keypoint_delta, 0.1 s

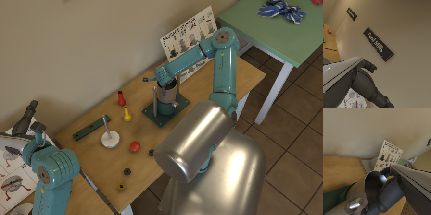R 26 1085 888, 2 100 1, 24 -1 97, 96, tips 15 -7 124, 22 105 123, 4 103 126. L -374 580 386, -28 11 95, 94 -14 30, 96, tips 15 12 123, 21 -106 124, 4 -106 125. Base. Camera 2048, 0 82 57, 100 0 0

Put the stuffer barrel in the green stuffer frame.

R500501500503500514496501485t498522501i498470504m501477499 L500500499 B500500500
